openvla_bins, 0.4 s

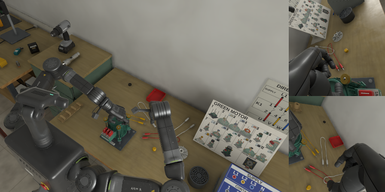R 37 107 1076, -6 66 75, -2 -75 66, 20, tips 15 22 124, 15 71 125, 7 44 74, -10 40 66, -21 39 60. L -143 155 1200, -5 66 75, -99 -15 6, 19, tips 15 -23 107, 17 -72 108, 6 -43 74, -10 -40 66, -21 -39 60. Base. Camera 1225, 5 -66 -75

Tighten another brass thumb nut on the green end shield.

128 128 127 128 128 128 54 128 128 128 128 128 128 128 128 128 128 128 128 128 128 128 121 77 134 131 96 92 52 128 128 128 128 128 128 128 128 128 128 128 128 128 128 128 128 128 128
